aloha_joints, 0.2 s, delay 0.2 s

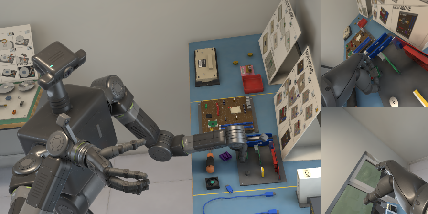R joints 94 61 -43 129 -140 90 -33, 457 -268 651, 87 49 1, 49 -87 -5, 96, tips 15 -12 123, 21 106 124, 4 106 125, -13 107 122, -28 104 102. L joints 22 11 7 86 -31 -111 86, 422 435 24, 0 -1 -100, 30 -95 1, 18, tips 17 -24 106, 17 -69 108, 6 -44 64, -10 -42 58, -22 -41 52. Torso joints 352. Base. Camera 994 -981 1435, -44 68 -59, 89 43 -16
[0.388, 0.195, 0.127, 1.495, -0.532, -1.931, 1.495, 0.18, 0.017, -0.024, 0.106, 0.017, -0.069, 0.108, 0.006, -0.044, 0.064, -0.010, -0.042, 0.058, -0.022, -0.041, 0.052, 1.635, 1.073, -0.751, 2.253, -2.445, 1.565, -0.571, 1.00, 0.015, -0.012, 0.123, 0.021, 0.106, 0.124, 0.004, 0.106, 0.125, -0.013, 0.107, 0.122, -0.028, 0.104, 0.102, 0.352, 0.000, 0.000, 0.000]

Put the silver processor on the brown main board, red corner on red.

[0.284, 0.287, 0.181, 1.669, -0.418, -1.849, 1.228, 0.03, 0.017, -0.026, 0.105, 0.018, -0.065, 0.106, 0.006, -0.044, 0.064, -0.010, -0.042, 0.058, -0.021, -0.041, 0.052, 1.635, 1.072, -0.751, 2.253, -2.445, 1.565, -0.571, 1.00, 0.015, -0.012, 0.123, 0.021, 0.106, 0.124, 0.004, 0.106, 0.125, -0.013, 0.107, 0.122, -0.028, 0.104, 0.102, 0.352, 0.000, 0.000, 0.000]
